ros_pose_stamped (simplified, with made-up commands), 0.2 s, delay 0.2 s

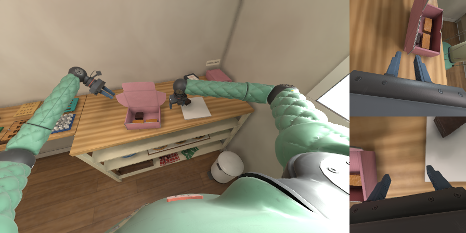R 729 -193 113, 24 3 -97, 10 -100 0, 82. L 865 234 191, -19 -64 -74, -98 18 9, 30. Base. Head -15 49. Camera 140 -21 712, 63 -17 -76, -26 -97 0
right_pose: {position: {x: 0.7289, y: -0.1930, z: 0.1131}, orientation: {x: -0.991, y: -0.047, z: -0.124, w: 0.008}}
right_gripper: {position: 0.0820}
left_pose: {position: {x: 0.8648, y: 0.2345, z: 0.1912}, orientation: {x: 0.609, y: -0.708, z: 0.196, w: 0.300}}
left_gripper: {position: 0.0300}
base: {forward: 0.0000, left: 0.0000, turn_left: 0.000}
head: {pan: -0.260, tilt: 0.855}

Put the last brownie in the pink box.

right_pose: {position: {x: 0.8064, y: -0.2791, z: 0.1068}, orientation: {x: -0.977, y: -0.178, z: -0.118, w: 0.021}}
right_gripper: {position: 0.0850}
left_pose: {position: {x: 0.8657, y: 0.2344, z: 0.1906}, orientation: {x: 0.608, y: -0.708, z: 0.196, w: 0.301}}
base: {forward: -0.0001, left: -0.0001, turn_left: 0.000}
head: {pan: -0.258, tilt: 0.855}
